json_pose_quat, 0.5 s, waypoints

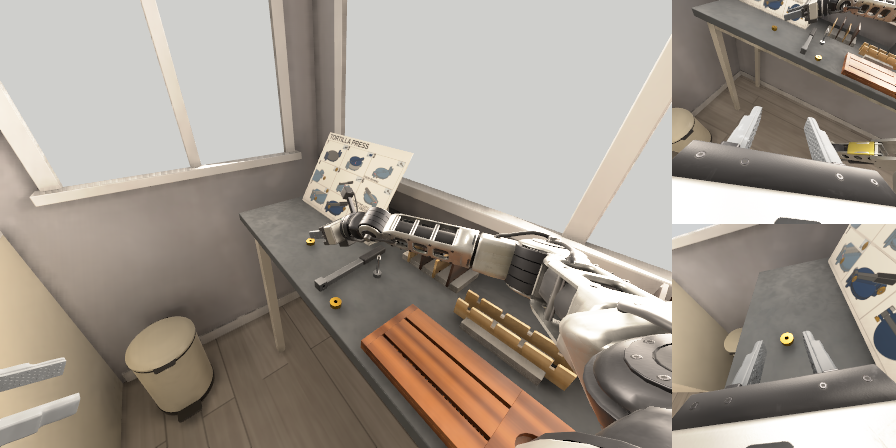R 641 -334 75, 87 17 -47, 19 -98 0, 52. L 423 147 131, 30 -79 -53, -93 -36 0, 60. Base. Head -32 30. Camera 116 -49 443, 73 -46 -50, -54 -84 0
{"right": {"position": [0.641, -0.334, 0.075], "rotation": [0.050, -0.854, -0.081, -0.512], "gripper": 0.052}, "left": {"position": [0.423, 0.147, 0.131], "rotation": [0.275, 0.721, -0.496, 0.398], "gripper": 0.060}, "base": [0.000, 0.000, 0.000], "head": [-0.566, 0.525]}

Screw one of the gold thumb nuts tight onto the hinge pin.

{"right": {"position": [0.688, -0.324, 0.020], "rotation": [0.049, -0.854, -0.080, -0.512]}, "left": {"gripper": 0.061}, "head": [-0.565, 0.525]}
